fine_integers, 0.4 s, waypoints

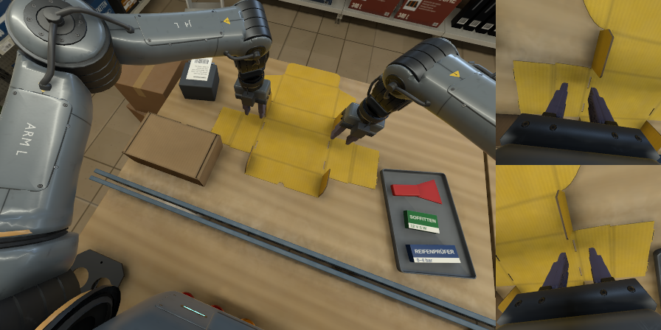R 600 -155 929, 0 10 -99, 1 -99 -10, 40. L 597 135 929, 0 -10 -99, 0 -99 10, 40. Base. Camera 213 19 1466, 34 12 -93, 34 -94 0
60050,-15518,92940,-30392,-210,28,4033,59727,13499,92871,30375,71,-26,3997,0,0,0

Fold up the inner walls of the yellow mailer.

60081,-14840,90061,-30381,-197,2,4033,59651,12865,89961,30364,73,-7,3997,-19,1,0
